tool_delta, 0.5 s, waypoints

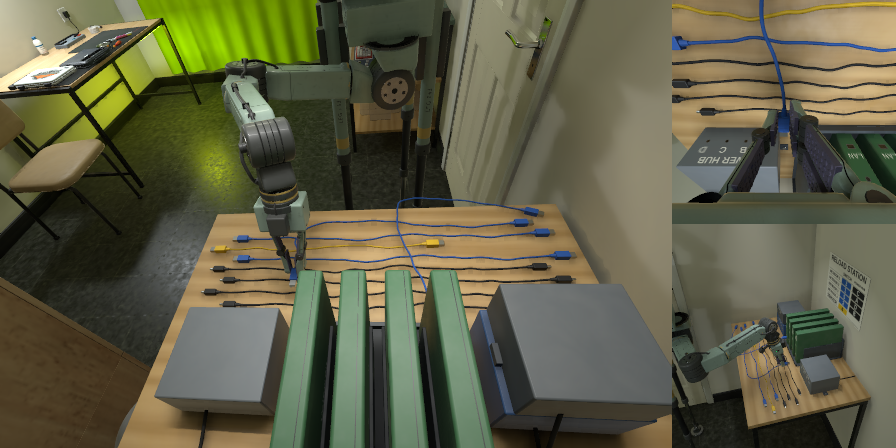R -141 507 359, -2 97 -26, 100 0 -7, 14. Camera 592, -8 74 67, 99 11 0

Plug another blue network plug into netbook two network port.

R490681510499500500486
